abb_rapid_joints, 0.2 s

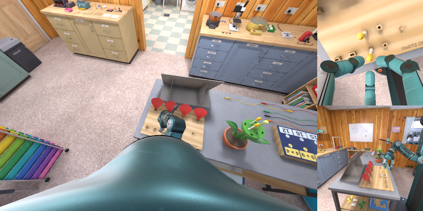R joints 18 -8 135 28 -89 146, 374 -30 137, 10 2 -99, -90 -43 -10, 24, tips 0 -20 152, 18 10 152, -18 10 152. Torso joints 799. Base. Camera 99 3 819, 53 2 -85, 3 -100 0
MoveAbsJ [17.5,-8.1,134.9,28.5,-89.3,146.2], vmax, fine, tool0;
g_MoveTo 24.5;
Set_thumb [0.0,-20.4,152.4];
Set_index [17.9,10.3,152.3];
Set_middle [-17.8,10.3,152.5];
Set_torso [798.8];
Set_base [0.0,0.0,0.0];

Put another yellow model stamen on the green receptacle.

MoveAbsJ [16.3,-8.8,134.4,28.2,-87.7,146.0], vmax, fine, tool0;
Set_index [17.3,10.4,152.3];
Set_middle [-18.1,9.9,152.5];
